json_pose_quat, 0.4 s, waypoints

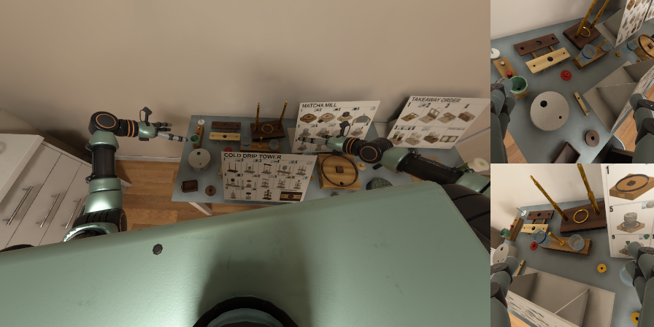R 460 -368 296, 68 36 -64, 12 -91 -39, 123, tips 0 -71 146, 12 69 147, -12 69 147. L 575 217 315, 26 -70 -67, -75 -58 31, 126, tips 0 75 145, 12 -74 147, -12 -74 147. Base. Camera 114 -10 891, 42 -7 -90, -16 -99 0
{"right": {"position": [0.460, -0.368, 0.296], "rotation": [0.207, -0.906, 0.020, -0.369], "gripper": 0.123, "thumb": [0.000, -0.071, 0.146], "index": [0.012, 0.069, 0.147], "middle": [-0.012, 0.069, 0.147]}, "left": {"position": [0.575, 0.217, 0.315], "rotation": [0.299, 0.844, -0.349, 0.278], "gripper": 0.126, "thumb": [0.000, 0.075, 0.145], "index": [0.012, -0.074, 0.147], "middle": [-0.012, -0.074, 0.147]}, "base": [0.000, 0.000, 0.000]}

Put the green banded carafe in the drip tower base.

{"right": {"position": [0.475, -0.400, 0.238], "rotation": [0.107, -0.945, 0.015, -0.309], "gripper": 0.092, "thumb": [0.000, -0.057, 0.146], "index": [0.012, 0.050, 0.147], "middle": [-0.012, 0.050, 0.147]}, "left": {"position": [0.574, 0.216, 0.316], "rotation": [0.298, 0.844, -0.349, 0.278]}}
